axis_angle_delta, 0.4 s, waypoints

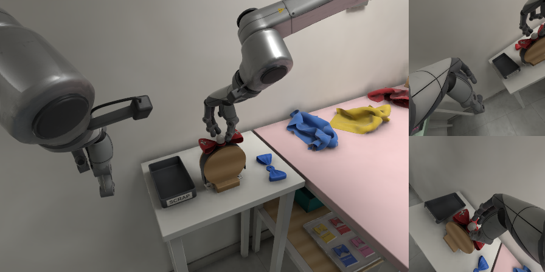R 600 -99 169, 1 0 -100, 97 25 1, 24, tips 15 30 134, 25 71 135, 7 71 135, -11 43 71. L 502 180 238, 0 0 -100, -100 8 0, 19, tips 16 -26 123, 17 -76 123, 7 -47 80, -11 -43 72. Base. Camera 146 166 520, 75 -36 -56, -48 -88 -7

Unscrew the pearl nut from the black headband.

right position: -0.2 -0.1 0.8; rotation: 0.00 0.03 -1.00 25.0; gripper: 2.4; thumb: 0.0 0.0 0.0; index: 0.0 0.0 0.0; middle: 0.0 0.0 0.0; ring: 0.0 0.0 0.0
left position: 0.0 0.0 0.0; thumb: 0.0 0.0 0.0; index: 0.0 0.0 0.0; middle: 0.0 0.0 0.0; ring: 0.0 0.0 0.0
base: 0.0 0.0 0.0
